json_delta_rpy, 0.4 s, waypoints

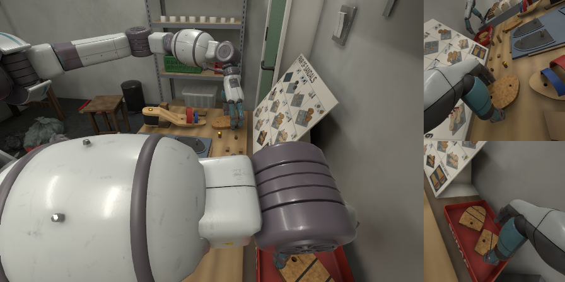R 1078 -189 83, 0 0 -100, 80 60 1, 93, tips 21 1 153, 30 114 155, 5 115 154. L 882 327 32, 0 -2 -100, -44 90 -2, 82, tips 22 -5 153, 30 -108 155, 6 -107 154. Base. Camera 949 -414 463, -15 79 -59, 98 19 0

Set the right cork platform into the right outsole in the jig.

{"right": {"position": {"x": 0.6, "y": 0.2, "z": 0.3}, "thumb": {"thumb_x": 0.1, "thumb_y": -0.4, "thumb_z": 0.1}, "index": {"index_x": 0.0, "index_y": -0.1, "index_z": 0.0}, "middle": {"middle_x": 0.2, "middle_y": 0.5, "middle_z": 0.0}}, "left": {"position": {"x": 0.6, "y": -1.2, "z": -1.7}, "rotation": {"roll": -0.4, "pitch": -0.3, "yaw": -0.6}, "grip": 0.53, "thumb": {"thumb_x": 3.0, "thumb_y": -48.9, "thumb_z": -8.3}, "index": {"index_x": -0.5, "index_y": 29.9, "index_z": -3.4}, "middle": {"middle_x": 0.0, "middle_y": 15.5, "middle_z": -2.5}}, "base": {"forward": -0.2, "left": -0.5, "turn_left": 0.0}}
